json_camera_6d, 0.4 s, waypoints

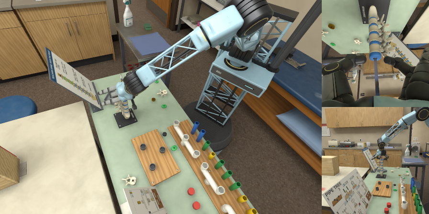R -210 -73 922, -39 9 92, -89 24 -40, 44, tips 0 -35 158, 30 124 157, 0 32 160, -30 121 161. Base. Camera 934, 8 -62 -78
{"arm": {"position": [-0.210, -0.073, 0.922], "rotation": [0.255, 0.967, 0.012, -0.886, 0.239, -0.398], "gripper": 0.044, "thumb": [0.000, -0.035, 0.158], "index": [0.030, 0.124, 0.157], "middle": [0.000, 0.032, 0.160], "ring": [-0.030, 0.121, 0.161]}, "base": [0.000, 0.000, 0.000]}

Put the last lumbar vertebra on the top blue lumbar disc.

{"arm": {"position": [-0.191, -0.070, 0.890], "rotation": [0.266, 0.964, 0.007, -0.883, 0.247, -0.400], "gripper": 0.045, "thumb": [0.000, -0.036, 0.158], "index": [0.030, 0.124, 0.158], "middle": [0.000, 0.032, 0.160], "ring": [-0.030, 0.125, 0.157]}, "base": [0.000, 0.000, 0.000]}
